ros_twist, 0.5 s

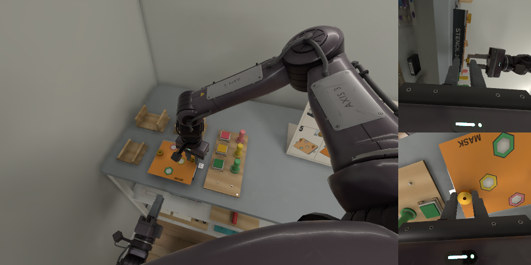R 470 -110 924, 0 0 -100, 71 70 0, 26. L 367 45 893, 83 -56 1, -1 1 100, 18. Base. Head -18 52. Camera 126 -23 1553, 58 -19 -79, -31 -95 0

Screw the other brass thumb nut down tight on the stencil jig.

right_twist: {linear: {x: 0.001, y: 0.001, z: -0.016}, angular: {x: 0.00, y: 0.00, z: 0.00}}
right_gripper: {position: 0.018}
left_twist: {linear: {x: 0.000, y: 0.000, z: 0.000}, angular: {x: 0.00, y: 0.00, z: 0.00}}
left_gripper: {position: 0.018}
cmd_vel: {linear: {x: 0.000, y: 0.000}, angular: {z: 0.000}}
head: {pan: 0.00, tilt: 0.00}
